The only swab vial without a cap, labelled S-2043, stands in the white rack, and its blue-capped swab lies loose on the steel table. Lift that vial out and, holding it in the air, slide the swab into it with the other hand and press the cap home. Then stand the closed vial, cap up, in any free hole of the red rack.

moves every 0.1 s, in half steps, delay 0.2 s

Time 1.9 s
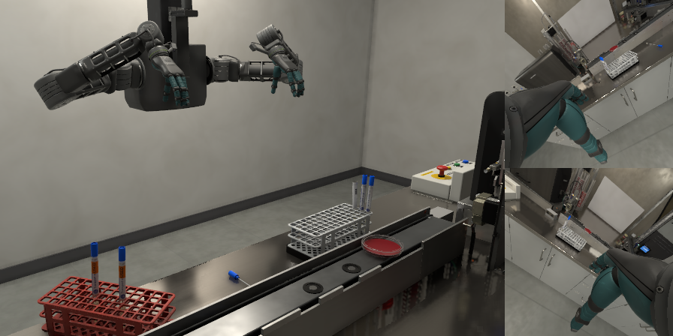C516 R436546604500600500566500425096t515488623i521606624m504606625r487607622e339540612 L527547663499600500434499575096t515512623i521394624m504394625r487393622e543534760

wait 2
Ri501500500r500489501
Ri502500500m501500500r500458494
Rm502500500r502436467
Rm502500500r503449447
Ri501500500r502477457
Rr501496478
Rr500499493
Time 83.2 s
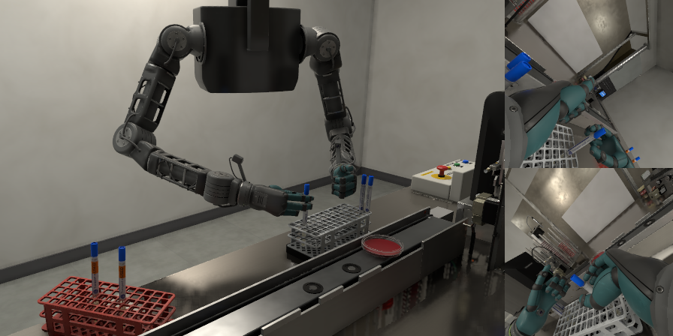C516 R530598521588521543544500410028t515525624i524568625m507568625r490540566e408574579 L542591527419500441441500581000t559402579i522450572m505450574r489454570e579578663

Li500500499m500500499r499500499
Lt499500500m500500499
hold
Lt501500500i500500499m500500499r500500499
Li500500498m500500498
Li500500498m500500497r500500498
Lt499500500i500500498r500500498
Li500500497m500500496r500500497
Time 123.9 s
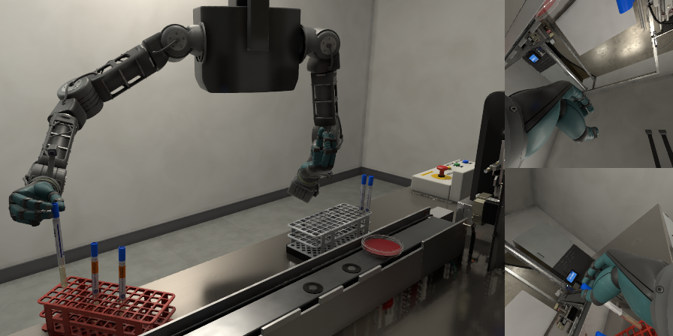C516 R404575443581503441441497419008t515535624i524559625m507558625r490543556e373541572 L542560536501400492481492598030t515476624i523430625m507431625r490459566e565584644

R510524506
R510532506499500502500
R505532503
R502530501
R500526500
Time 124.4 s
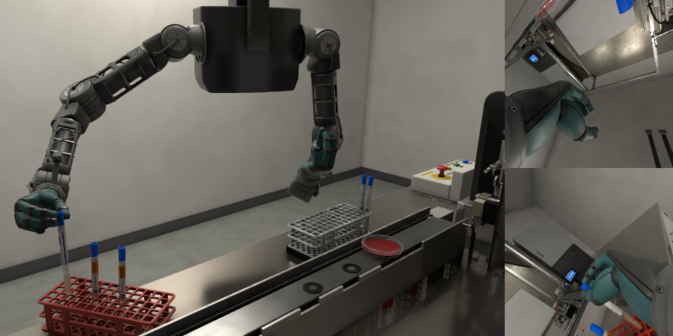C516 R406581444581504441441496419008t515535624i524559625m507558625r490543556e375544572 L542560536501400492481492598030t515476624i523430625m507431625r490459566e565584644

R500518500
hold
hold
hold
hold
R500518500
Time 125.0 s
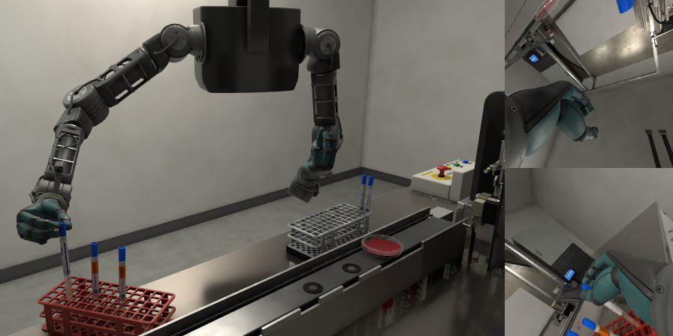C516 R406585444581504441441496419008t515535624i524559625m507558625r490543556e377546571 L542560536501400492481492598030t515476624i523430625m507431625r490459566e565584644

R500538500498500499500
R503546499
R501542498
R498532499
R500524500
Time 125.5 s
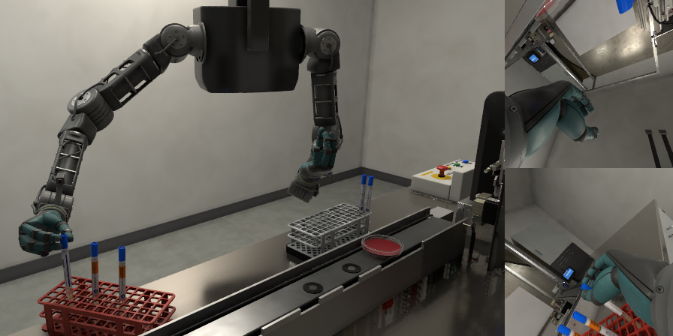C516 R406592444581503441441496419008t515535624i524559625m507558625r490543556e381549569 L542560536501400492481492598030t515476624i523430625m507431625r490459566e565584644

hold
hold
hold
hold
R500506500
R500508500
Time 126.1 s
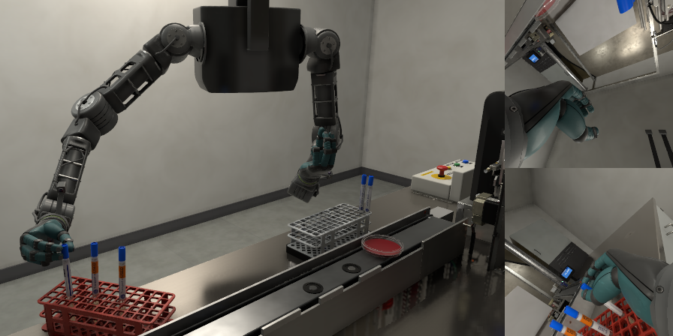C516 R406596443581503441441495419008t515535624i524559625m507558625r490543556e384551567 L542560536501400492481492598030t515476624i523430625m507431625r490459566e565584644

hold
Rt500510497i499493498
R501506503
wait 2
R501502503
R501500503500500500500t499508498i499495498m499496498
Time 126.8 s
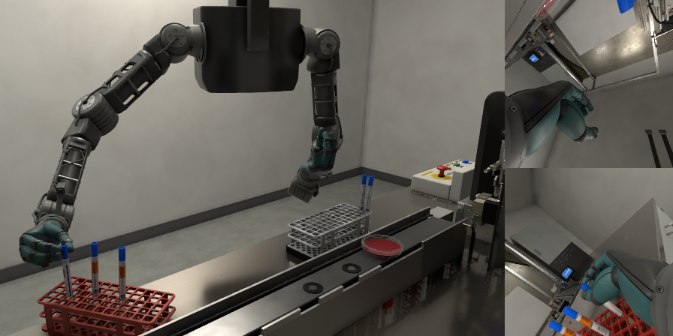C516 R406597443581503441441495419008t516535624i524559625m507558625r490543556e385552567 L542560536501400492481492598030t515476624i523430625m507431625r490459566e565584644

Rt500503499i500498499m500499499
R500500500t500499500i500501500m500501500
Rt501497500i500504500m500503500
Rt500495500i500505500m500505500
Rt500492500i500508500m500508500r500498504
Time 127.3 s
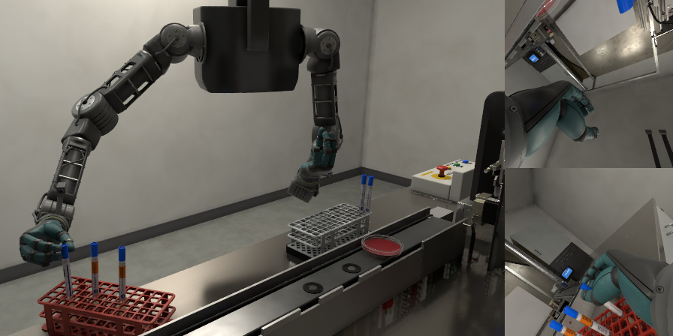C516 R406596443581503441441495419011t515534624i524560625m507559625r490543556e384552567 L542560536501400492481492598030t515476624i523430625m507431625r490459566e565584644

Rt499494500i500505500r500497506
Rr500498507
Rr500499506
Rr500500504
R499498502t500496500i500504500m500504500r500500503
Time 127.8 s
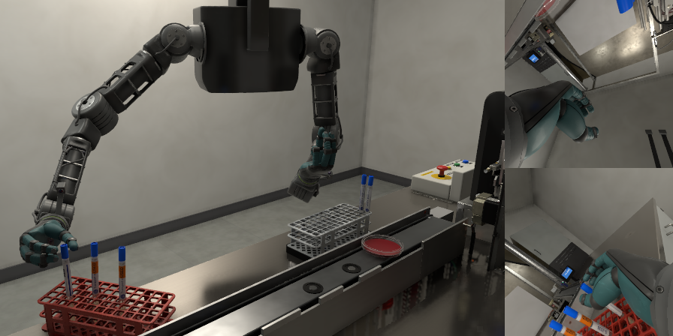C516 R406596443581503441441495419026t515526624i524567625m507568625r490540563e384552567 L542560536501400492481492598030t515476624i523430625m507431625r490459566e565584644

R484494512
R468490524
R458482529
R457474531
R456460533
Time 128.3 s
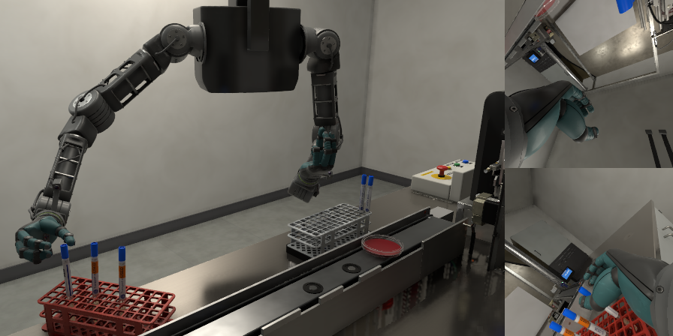C516 R402595447581503441441495419034t515523624i524571625m507571625r490540566e381550569 L542560536501400492481492598030t515476624i523430625m507431625r490459566e565584644

R454448534
R458450529
R469460522
R486478513
hold
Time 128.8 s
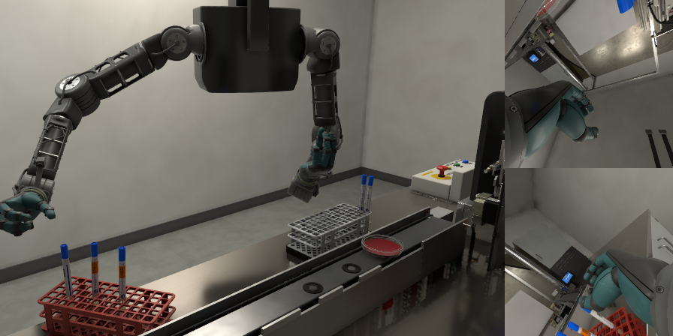C516 R390584455581503441441495419034t515522624i524571625m507571625r490540566e370539578 L542560536501400492481492598030t515476624i523430625m507431625r490459566e565584644

hold
hold
hold
hold
hold
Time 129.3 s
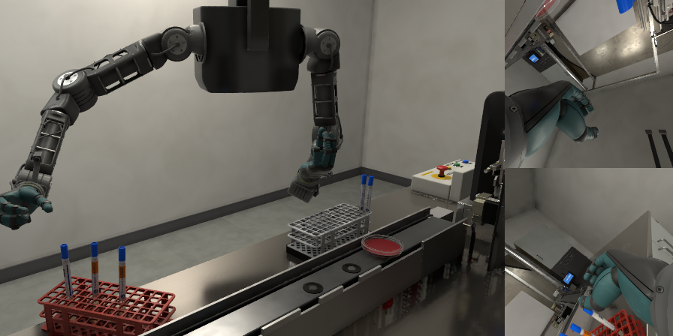C516 R389582456581503441441495419034t515522624i524571625m507571625r490540566e367536579 L542560536501400492481492598030t515476624i523430625m507431625r490459566e565584644

hold
hold
hold
hold
hold
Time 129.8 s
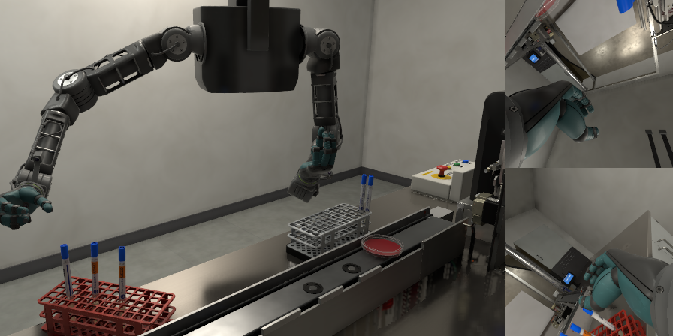C516 R389582456581503441441495419034t515522624i524571625m507571625r490540566e367536579 L542560536501400492481492598030t515476624i523430625m507431625r490459566e565584644

done
